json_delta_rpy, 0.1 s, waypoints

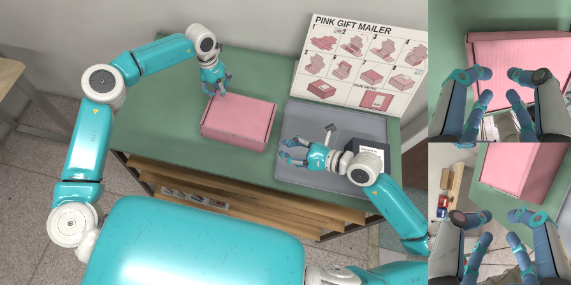R 403 -166 974, 28 84 -46, -45 -31 -84, 30, tips 0 -22 123, 22 0 123, 0 21 123, -22 0 123. L 579 83 965, -2 -26 -97, 66 -73 18, 31, tips 0 22 124, 22 0 124, 0 -22 123, -21 0 123. Base. Camera 22 -52 1723, 42 12 -90, 24 -97 -2

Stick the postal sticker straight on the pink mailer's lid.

{"right": {"position": {"x": 10.6, "y": -66.0, "z": -5.4}, "rotation": {"roll": 1.7, "pitch": -13.1, "yaw": -5.7}, "thumb": {"thumb_x": 0.0, "thumb_y": -0.4, "thumb_z": 0.2}, "index": {"index_x": -0.2, "index_y": 0.0, "index_z": -0.1}, "middle": {"middle_x": 0.0, "middle_y": 0.4, "middle_z": 0.3}}, "left": {"position": {"x": -0.1, "y": -0.6, "z": 0.2}, "thumb": {"thumb_x": 0.0, "thumb_y": 0.5, "thumb_z": -0.2}, "index": {"index_x": 0.4, "index_y": 0.0, "index_z": 0.1}, "middle": {"middle_x": 0.0, "middle_y": -0.1, "middle_z": 0.0}, "ring": {"ring_x": -0.1, "ring_y": 0.0, "ring_z": 0.3}}, "base": {"forward": -0.4, "left": 0.0, "turn_left": 0.0}}
